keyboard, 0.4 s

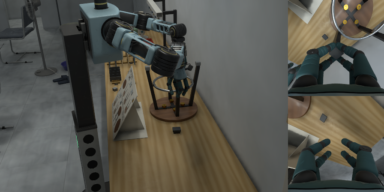R 127 729 1438, -2 100 -4, 59 -3 -81, 25, tips 18 -21 131, 19 21 131, -19 21 131, -19 -21 131. L 149 697 1638, 0 100 0, 63 0 77, 0, tips 20 6 128, 19 -7 130, -19 -4 130, -19 7 129. Base. Camera 1025, -2 46 89, 100 5 0

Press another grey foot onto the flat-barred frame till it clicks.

L> f9 s1
